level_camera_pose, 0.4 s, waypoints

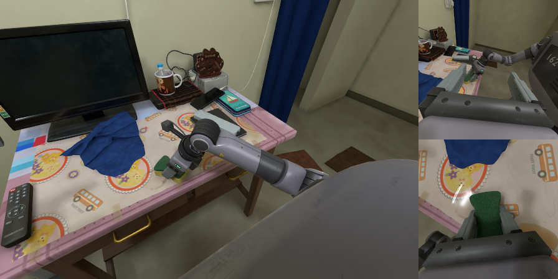R -119 446 360, -52 83 21, 36 0 93, 49. L -280 167 143, 81 19 56, 57 -2 -82, 94. Camera 469, 0 67 74, 100 0 0
R470612340448583521536500593049 L430542286581519556557498418094

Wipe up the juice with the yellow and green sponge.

R479612347456583534559499580047
